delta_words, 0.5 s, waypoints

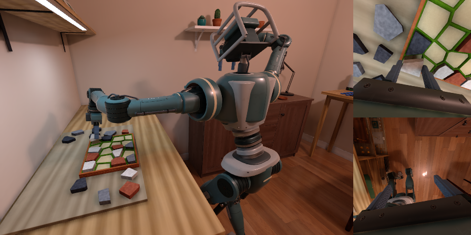R 332 102 1180, 0 100 0, 85 0 53, 110. L -419 393 798, -12 99 -7, 47 -1 -88, 52. Base. Camera 462, 0 36 93, 100 1 0

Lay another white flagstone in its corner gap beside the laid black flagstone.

R right 0 L down 15 tipaway 0 close 8 B500500500
